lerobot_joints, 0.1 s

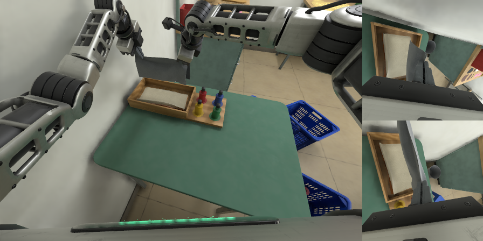R joints 91 15 -97 68 -107 57 -17, 639 -23 237, 52 20 -83, 84 -28 46, 2. L joints 68 4 -21 44 -156 83 -95, 696 154 232, 43 -14 -89, 85 -28 45, 2. Torso joints 479. Base. Head -2 54. Camera 113 -3 542, 59 -2 -81, -3 -100 0
{"right_j1.pos": 91.3, "right_j2.pos": 15.1, "right_j3.pos": -96.7, "right_j4.pos": 68.3, "right_j5.pos": -107.2, "right_j6.pos": 56.9, "right_j7.pos": -16.7, "right_grip.pos": 2, "left_j1.pos": 68.1, "left_j2.pos": 3.8, "left_j3.pos": -21.0, "left_j4.pos": 44.5, "left_j5.pos": -155.5, "left_j6.pos": 82.7, "left_j7.pos": -95.4, "left_grip.pos": 2, "t1.pos": 478.9, "forward.pos": 0.0, "left.pos": 0.0, "turn_left.pos": 0.0, "pan.pos": -2.0, "tilt.pos": 54.0}

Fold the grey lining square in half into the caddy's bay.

{"right_j1.pos": 89.4, "right_j2.pos": 14.9, "right_j3.pos": -97.5, "right_j4.pos": 66.4, "right_j5.pos": -108.2, "right_j6.pos": 54.8, "right_j7.pos": -17.6, "right_grip.pos": 3, "left_j1.pos": 69.3, "left_j2.pos": 4.0, "left_j3.pos": -25.7, "left_j4.pos": 39.3, "left_j5.pos": -151.3, "left_j6.pos": 77.3, "left_j7.pos": -95.1, "left_grip.pos": 2, "t1.pos": 478.0, "forward.pos": -0.3, "left.pos": 0.0, "turn_left.pos": 0.0, "pan.pos": -2.1, "tilt.pos": 54.0}
